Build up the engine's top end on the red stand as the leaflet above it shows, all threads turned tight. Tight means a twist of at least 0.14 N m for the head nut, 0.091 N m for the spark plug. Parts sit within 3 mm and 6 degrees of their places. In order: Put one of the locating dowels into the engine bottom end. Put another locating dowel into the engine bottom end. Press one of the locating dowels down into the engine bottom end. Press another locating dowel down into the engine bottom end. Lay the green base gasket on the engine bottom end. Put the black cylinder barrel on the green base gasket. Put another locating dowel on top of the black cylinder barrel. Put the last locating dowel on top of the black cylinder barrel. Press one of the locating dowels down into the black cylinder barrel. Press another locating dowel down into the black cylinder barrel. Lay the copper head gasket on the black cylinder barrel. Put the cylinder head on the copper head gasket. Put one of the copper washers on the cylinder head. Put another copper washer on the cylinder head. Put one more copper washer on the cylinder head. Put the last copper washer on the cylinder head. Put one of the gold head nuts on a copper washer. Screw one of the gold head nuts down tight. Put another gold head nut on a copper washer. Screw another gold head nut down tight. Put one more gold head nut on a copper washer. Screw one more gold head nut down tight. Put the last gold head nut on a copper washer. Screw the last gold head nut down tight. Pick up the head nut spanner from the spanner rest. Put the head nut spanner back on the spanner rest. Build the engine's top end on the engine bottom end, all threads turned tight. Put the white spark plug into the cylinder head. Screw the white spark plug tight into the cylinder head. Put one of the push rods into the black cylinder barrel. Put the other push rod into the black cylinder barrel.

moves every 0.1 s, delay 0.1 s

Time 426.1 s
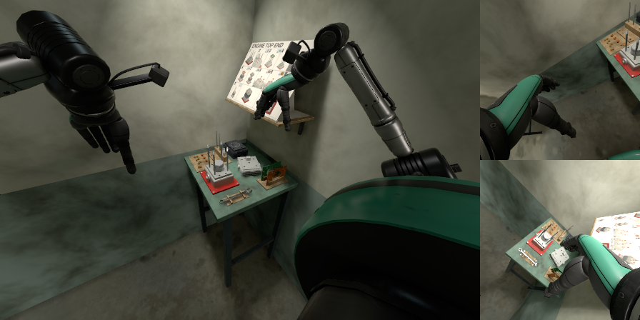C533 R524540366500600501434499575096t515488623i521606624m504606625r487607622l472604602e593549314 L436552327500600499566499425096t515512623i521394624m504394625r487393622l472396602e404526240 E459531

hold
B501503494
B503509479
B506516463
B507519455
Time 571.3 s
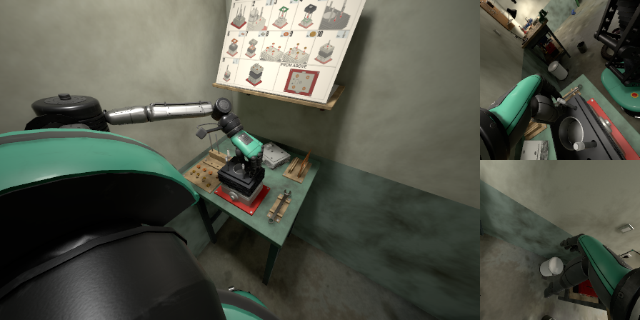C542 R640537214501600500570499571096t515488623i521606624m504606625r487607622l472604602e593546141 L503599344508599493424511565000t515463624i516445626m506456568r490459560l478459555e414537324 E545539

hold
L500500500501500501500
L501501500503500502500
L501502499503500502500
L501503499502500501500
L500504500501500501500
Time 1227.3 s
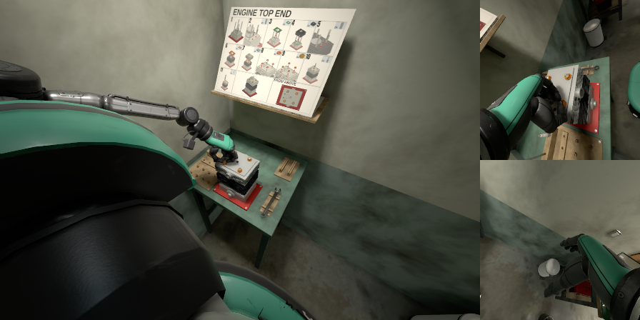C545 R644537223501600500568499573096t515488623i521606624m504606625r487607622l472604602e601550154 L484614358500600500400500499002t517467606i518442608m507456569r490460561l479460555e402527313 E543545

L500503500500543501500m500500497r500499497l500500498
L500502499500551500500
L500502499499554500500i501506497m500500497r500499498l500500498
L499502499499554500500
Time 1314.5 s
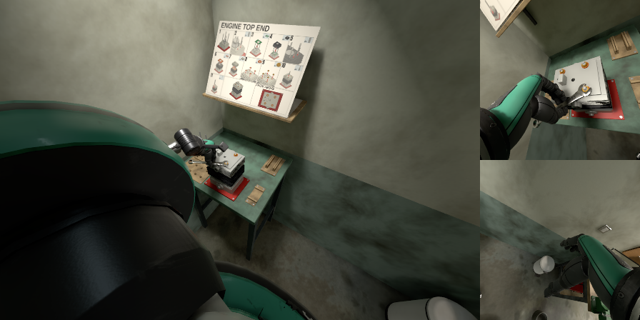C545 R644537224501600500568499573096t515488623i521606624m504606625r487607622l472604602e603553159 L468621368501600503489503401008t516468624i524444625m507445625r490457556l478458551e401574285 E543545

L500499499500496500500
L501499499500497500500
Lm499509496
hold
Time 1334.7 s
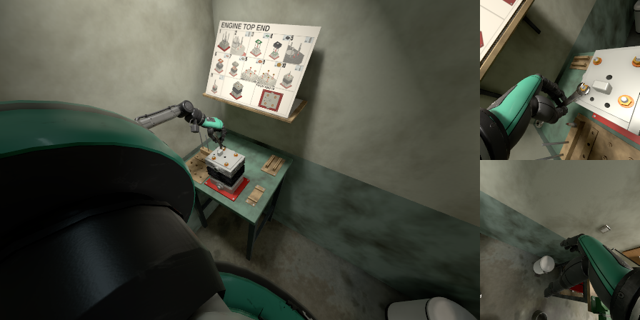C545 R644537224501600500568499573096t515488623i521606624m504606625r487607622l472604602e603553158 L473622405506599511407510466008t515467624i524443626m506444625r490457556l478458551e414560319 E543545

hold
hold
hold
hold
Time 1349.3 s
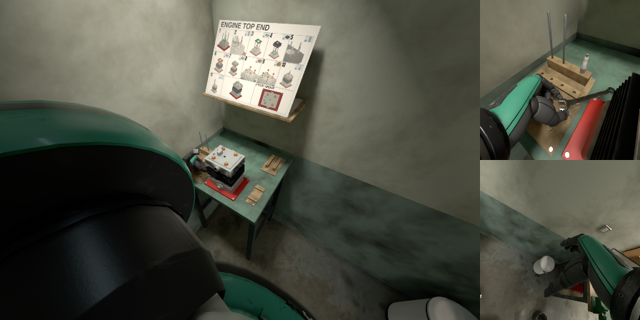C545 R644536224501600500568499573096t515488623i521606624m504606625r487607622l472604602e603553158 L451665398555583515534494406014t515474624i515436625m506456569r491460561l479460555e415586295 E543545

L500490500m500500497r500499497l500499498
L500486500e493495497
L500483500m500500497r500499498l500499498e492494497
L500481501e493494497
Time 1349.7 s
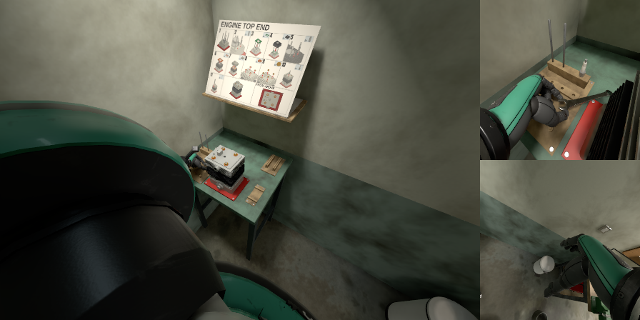C545 R644536224501600500568499573096t515488623i521606624m504606625r487607622l472604602e603553158 L451660398554583515535494406014t515474624i515436625m506456565r490459558l479460553e413585294 E543545

L501483500e494496497
L501487500m500499499r500498499l500499499
L500493501
hold
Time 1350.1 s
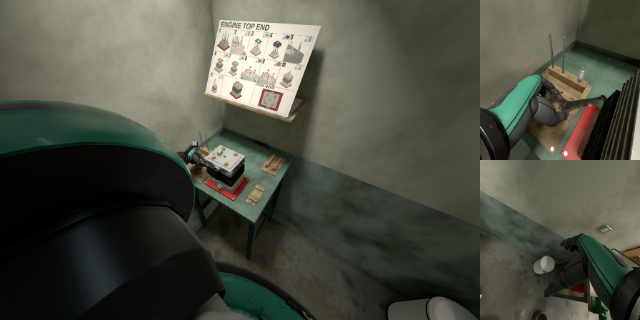C545 R644536224501600500568499573096t515488623i521606624m504606625r487607622l472604602e603553158 L451654398554583515535494406014t515474624i515436625m506455563r490458556l478458551e411583293 E543545

L500499500
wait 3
L500496500
L501491500501500501500
L501484500
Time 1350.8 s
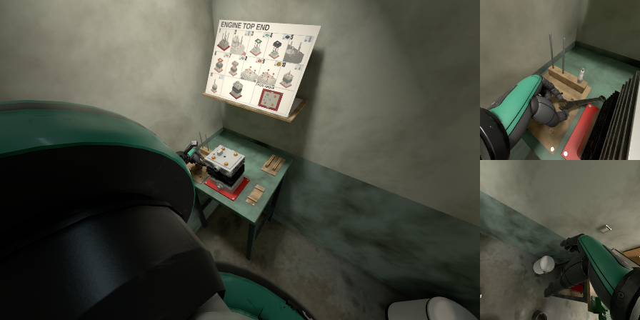C545 R644536224501600500568499573096t515488623i521606624m504606625r487607622l472604602e603553158 L451654398554583515535494406014t515474624i515436625m506455563r490457556l478458551e410583292 E543545

L502478500502501502500
L503475500502501503500
L503474500502501503500
L503474501501500503500
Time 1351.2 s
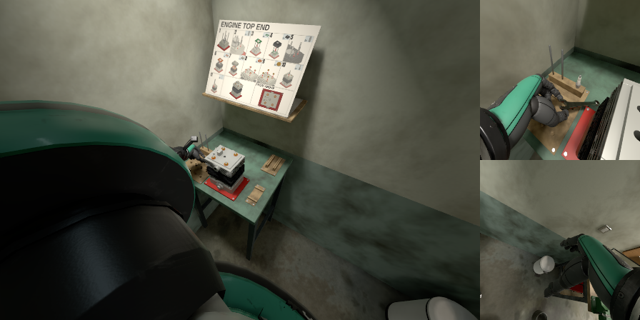C545 R644536224501600500568499573096t515488623i521606624m504606625r487607622l472604602e603553158 L451646399552584516534497406014t515474624i515436625m506455563r490457556l478458551e409582290 E543545

L503475501500499504500
L504476502499498506500
L505477501498498507500
L505476502497498507500
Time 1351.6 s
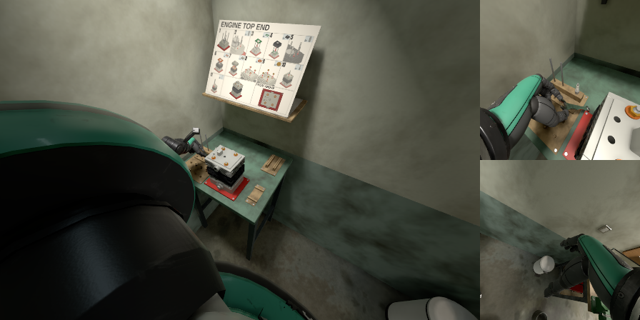C545 R644536224501600500568499573096t515488623i521606624m504606625r487607622l472604602e603553158 L452636399546587517535500406014t515474624i515436625m506455563r490457556l478458551e408581289 E543545

L504476501497498507500e497491511
L504473502497497508500e497489513
L503470501496496509500e498487516
L503468501495496509500e499486519
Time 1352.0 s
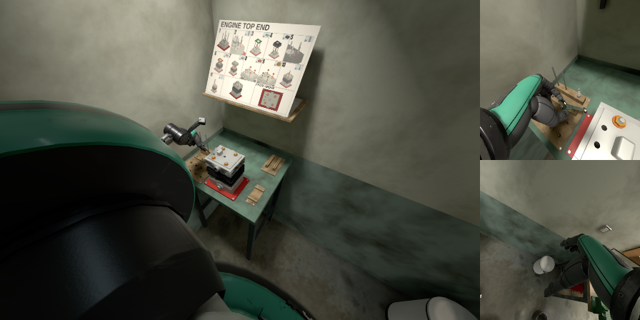C545 R644536224501600500568499573096t515488623i521606624m504606625r487607622l472604602e603553158 L454626399536592515539500408014t515474624i515436625m506455563r490457556l478458551e407578293 E543545

L502470500495496509500e499485520
L502476500496497508500
L501483500497498506500
L500492500
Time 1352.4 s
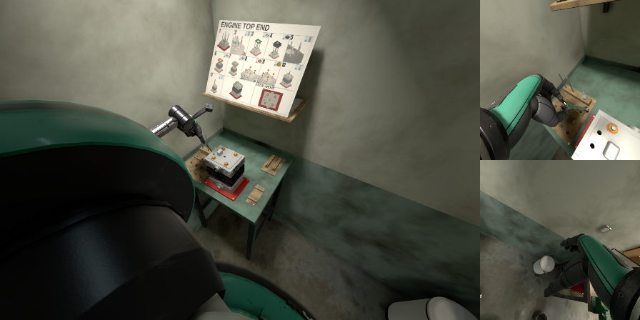C545 R644536224501600500568499573096t515488623i521606624m504606625r487607622l472604602e603553158 L454615400523597511544500410014t515474624i515436625m506455563r490457556l478458551e406573300 E543545

hold
hold
L500499500
hold
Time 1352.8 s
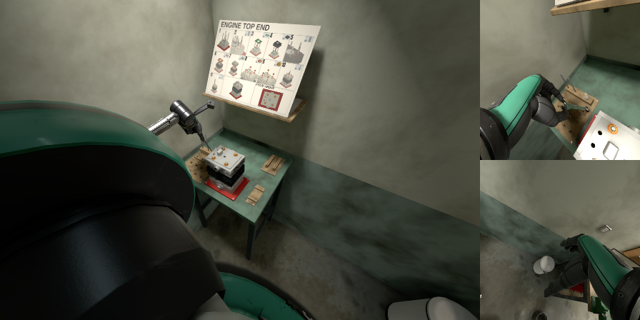C545 R644536224501600500568499573096t515488623i521606624m504606625r487607622l472604602e603553158 L454613400521597510544499410014t515474624i515436625m506455563r490457556l478458551e406572302 E543545

hold
hold
L506499503500502501500
L512497507499504503500
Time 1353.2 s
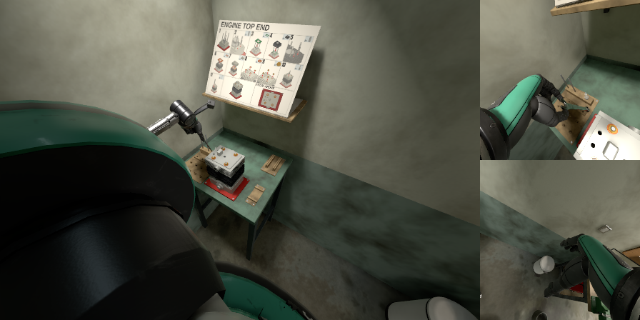C545 R644536224501600500568499573096t515488623i521606624m504606625r487607622l472604602e603553158 L454613400521597510544499410014t515474624i515436625m506455563r490457556l478458551e406572302 E543545

L522495513499508505500
L530494517498511506500
L536493517498513507500
L538492514498514508500
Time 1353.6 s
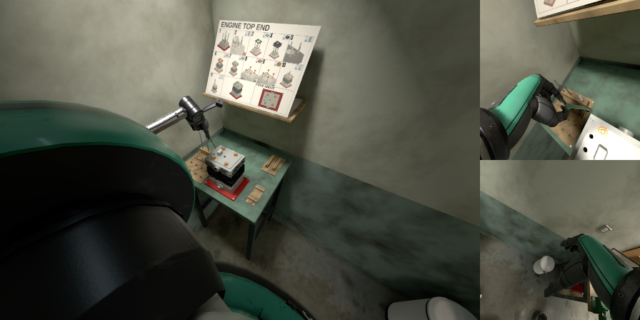C545 R644536224501600500568499573096t515488623i521606624m504606625r487607622l472604602e603553158 L462611404516599506535500406014t515474624i515436625m506455563r490457556l478458551e410566311 E543545

L541494506498514508500
L544495499498515508500
L546496492499515507500
L546497487500514507500
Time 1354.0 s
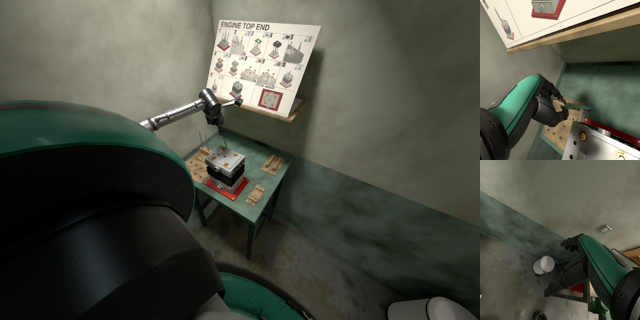C545 R644536224501600500568499573096t515488623i521606624m504606625r487607622l472604602e603553158 L478609407505600500516500401014t515474624i515436625m506455563r490457556l478458551e418562322 E543545

L546498480500512507500
L545499476500511506500
L543499473500510505500
L541500470500510505500
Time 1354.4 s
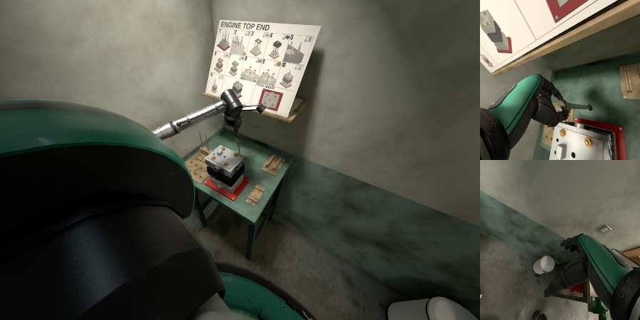C545 R644536224501600500568499573096t515488623i521606624m504606625r487607622l472604602e603553158 L496609400494600500498500400014t515474624i515436625m506455563r490457556l478458551e428568326 E543545

L536501465500509506500
L531502461501508506500
L525502457501507506500
L520503455501507506500e508506499
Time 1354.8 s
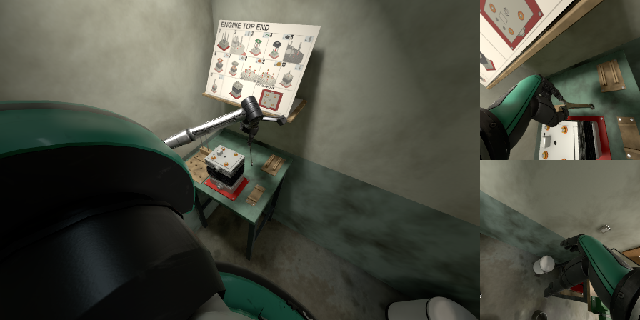C545 R644536224501600500568499573096t515488623i521606624m504606625r487607622l472604602e603553158 L511609386486599502485500401014t515474624i515436625m506455563r490457556l478458551e436573327 E543545

L512505454501506506500e503505498
L505507454501506506500e498505496
L496510453500505505500e492504493
L490510454500504505500e488502493
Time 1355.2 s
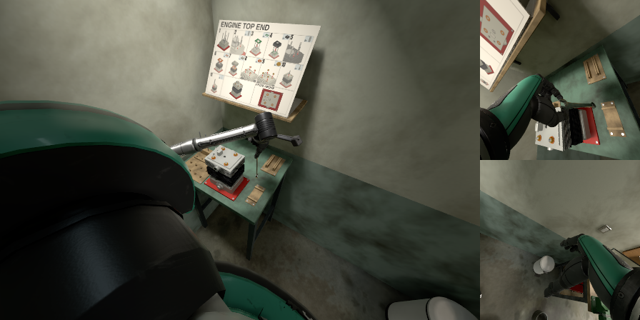C545 R644536224501600500568499573096t515488623i521606624m504606625r487607622l472604602e603553158 L516611368478597506476501403014t515474624i515436625m506455563r490457556l478458551e437575325 E543545

L487510455501504505500
L487511457501504505500
L489513464
L492517474500502503500
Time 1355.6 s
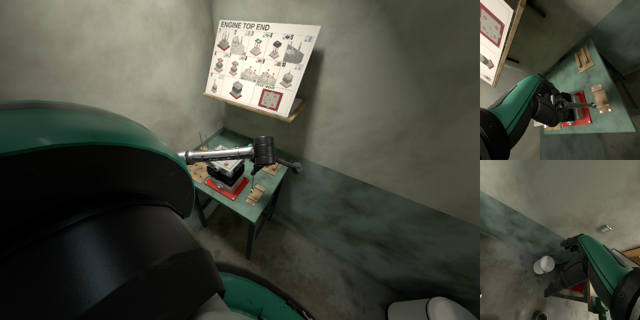C545 R644536224501600500568499573096t515488623i521606624m504606625r487607622l472604602e603553158 L512615349473596509470501405014t515474624i515436625m506455563r490457556l478458551e432576322 E543545

L496520486
L499521494
L500518499
L500512500
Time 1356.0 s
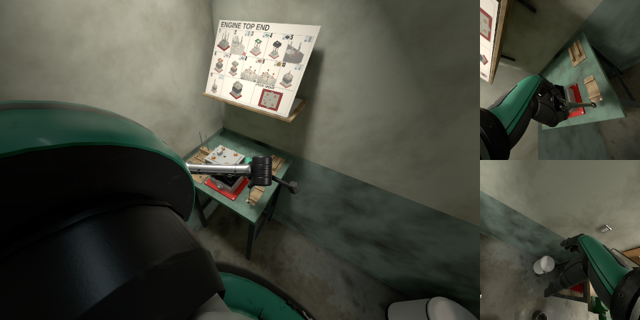C545 R644536224501600500568499573096t515488623i521606624m504606625r487607622l472604602e603553158 L509623342470595510468500405014t515474624i515436625m506455563r490457556l478458551e430578320 E543545

hold
hold
L500500500
hold
